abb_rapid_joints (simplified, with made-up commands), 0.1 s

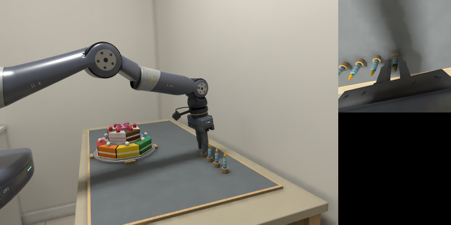R joints -20 83 20 -1 71 5, 723 242 51, 11 3 -99, -26 97 0, 21. Torso joints 548. Base. Camera 484 -577 348, 14 97 -19, 99 -15 -5
MoveAbsJ [-20.2,82.9,19.9,-0.6,70.6,5.5], v10, fine, tool0;
g_MoveTo 20.9;
Set_torso [547.8];
Set_base [0.0,0.0,0.0];

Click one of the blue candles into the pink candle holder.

MoveAbsJ [-20.2,83.3,20.0,-0.7,69.9,5.6], v60, fine, tool0;
Set_base [0.0,0.1,0.0];
